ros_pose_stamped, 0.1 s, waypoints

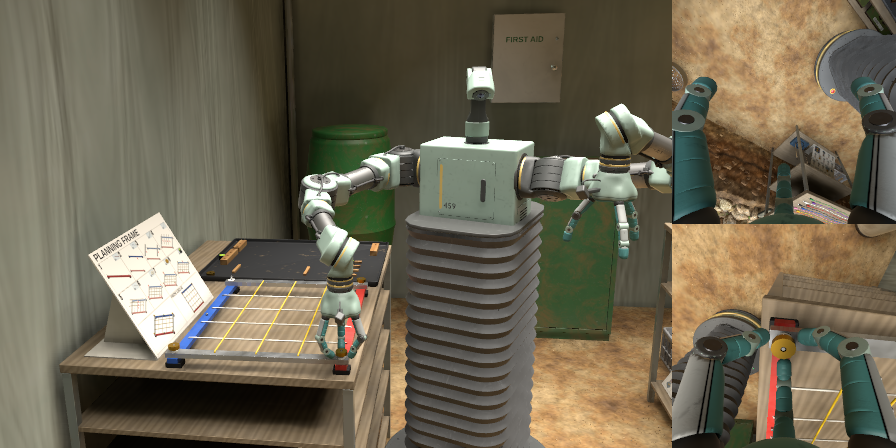R 608 -104 57, 0 0 -100, -1 -100 0, 36, tips 0 -26 146, 22 13 146, -23 13 146. L 383 417 327, 0 0 -100, 0 -100 0, 142, tips 0 82 147, 71 -41 147, -71 -41 147. Base. Camera 1870 638 743, -83 -49 -26, -51 86 -2
right_pose: {position: {x: 0.6076, y: -0.1035, z: 0.0567}, orientation: {x: 1.000, y: -0.006, z: 0.000, w: 0.001}}
right_gripper: {position: 0.0357}
right_thumb: {thumb_x: 0.0000, thumb_y: -0.0260, thumb_z: 0.1462}
right_index: {index_x: 0.0222, index_y: 0.0126, index_z: 0.1459}
right_middle: {middle_x: -0.0225, middle_y: 0.0131, middle_z: 0.1465}
left_pose: {position: {x: 0.3825, y: 0.4173, z: 0.3270}, orientation: {x: 1.000, y: 0.000, z: -0.001, w: 0.001}}
left_gripper: {position: 0.1421}
left_thumb: {thumb_x: 0.0000, thumb_y: 0.0820, thumb_z: 0.1466}
left_index: {index_x: 0.0711, index_y: -0.0411, index_z: 0.1465}
left_middle: {middle_x: -0.0711, middle_y: -0.0410, middle_z: 0.1465}
base: {forward: 0.0000, left: 0.0000, turn_left: 0.000}

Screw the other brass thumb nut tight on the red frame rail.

right_pose: {position: {x: 0.6076, y: -0.1037, z: 0.0573}, orientation: {x: 0.977, y: 0.215, z: -0.002, w: -0.002}}
right_gripper: {position: 0.0351}
right_thumb: {thumb_x: 0.0000, thumb_y: -0.0254, thumb_z: 0.1462}
right_index: {index_x: 0.0217, index_y: 0.0122, index_z: 0.1459}
right_middle: {middle_x: -0.0224, middle_y: 0.0132, middle_z: 0.1465}
left_pose: {position: {x: 0.3826, y: 0.4166, z: 0.3273}, orientation: {x: 1.000, y: 0.000, z: 0.000, w: 0.000}}
base: {forward: 0.0000, left: -0.0004, turn_left: 0.001}
